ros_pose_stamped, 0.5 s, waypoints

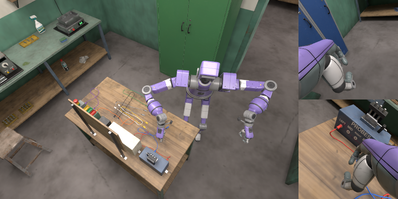R 493 -295 897, -11 14 -98, 97 -20 -14, 12, tips 17 28 107, 18 66 108, 7 44 74, -10 40 66. L 422 351 943, 10 -22 -97, -91 -42 0, 11, tips 17 -28 106, 18 -66 108, 7 -43 74, -10 -40 66. Base. Camera 1159 -169 2427, -56 -17 -81, -19 98 -8
right_pose: {position: {x: 0.4928, y: -0.2954, z: 0.8971}, orientation: {x: -0.773, y: -0.627, z: 0.000, w: 0.092}}
right_gripper: {position: 0.0117}
right_thumb: {thumb_x: 0.0174, thumb_y: 0.0280, thumb_z: 0.1067}
right_index: {index_x: 0.0175, index_y: 0.0657, index_z: 0.1080}
right_middle: {middle_x: 0.0067, middle_y: 0.0436, middle_z: 0.0737}
right_ring: {ring_x: -0.0099, ring_y: 0.0401, ring_z: 0.0660}
left_pose: {position: {x: 0.4222, y: 0.3507, z: 0.9426}, orientation: {x: 0.837, y: -0.534, z: 0.104, w: 0.066}}
left_gripper: {position: 0.0112}
left_thumb: {thumb_x: 0.0173, thumb_y: -0.0283, thumb_z: 0.1061}
left_index: {index_x: 0.0175, index_y: -0.0658, index_z: 0.1076}
left_middle: {middle_x: 0.0066, middle_y: -0.0433, middle_z: 0.0742}
left_ring: {ring_x: -0.0098, ring_y: -0.0400, ring_z: 0.0661}
base: {forward: 0.0000, left: 0.0000, turn_left: 0.000}

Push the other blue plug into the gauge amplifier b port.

right_pose: {position: {x: 0.4349, y: -0.3030, z: 0.8846}, orientation: {x: -0.561, y: -0.825, z: -0.008, w: 0.067}}
right_gripper: {position: 0.0118}
right_thumb: {thumb_x: 0.0176, thumb_y: 0.0281, thumb_z: 0.1067}
right_index: {index_x: 0.0178, index_y: 0.0662, index_z: 0.1080}
right_middle: {middle_x: 0.0067, middle_y: 0.0437, middle_z: 0.0738}
right_ring: {ring_x: -0.0099, ring_y: 0.0401, ring_z: 0.0661}
left_pose: {position: {x: 0.4223, y: 0.3507, z: 0.9426}, orientation: {x: 0.837, y: -0.534, z: 0.104, w: 0.066}}
left_gripper: {position: 0.0114}
left_thumb: {thumb_x: 0.0173, thumb_y: -0.0277, thumb_z: 0.1065}
left_index: {index_x: 0.0175, index_y: -0.0657, index_z: 0.1076}
left_middle: {middle_x: 0.0066, middle_y: -0.0439, middle_z: 0.0735}
left_ring: {ring_x: -0.0097, ring_y: -0.0399, ring_z: 0.0659}
base: {forward: 0.0000, left: 0.0001, turn_left: 0.000}
